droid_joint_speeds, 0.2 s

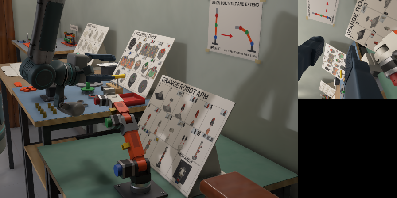R joints 41 55 140 124 89 77, 488 -123 309, 94 28 -17, -17 -4 -98, 45. Torso joints 300. Base. Camera 56 -1235 567, 44 85 -27, 89 -46 0

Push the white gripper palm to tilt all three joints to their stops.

[0.00, -0.50, 0.21, -0.01, -0.17, 0.25, 0.36, 0.000, 0.000, 0.000, 0.00]
